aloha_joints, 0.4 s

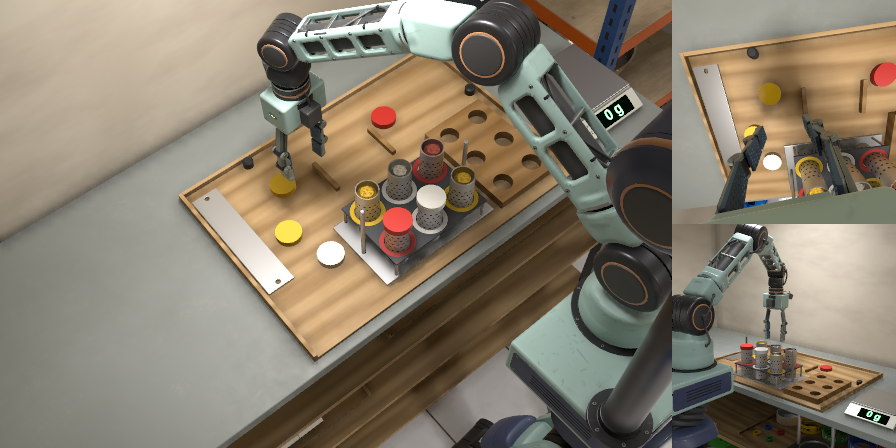R joints -5 48 20 72 -17 64 19, 611 167 127, -2 -1 -100, 12 -99 1, 65. Torso joints 403. Base. Camera -191 656 1286, 46 -32 -83, -62 -78 -5
[-0.080, 0.837, 0.351, 1.248, -0.289, 1.125, 0.336, 0.47, 0.403, 0.000, 0.000, 0.000]

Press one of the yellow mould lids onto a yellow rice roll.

[-0.150, 1.062, 0.322, 0.984, -0.311, 1.143, 0.328, 0.47, 0.403, 0.000, 0.000, 0.000]
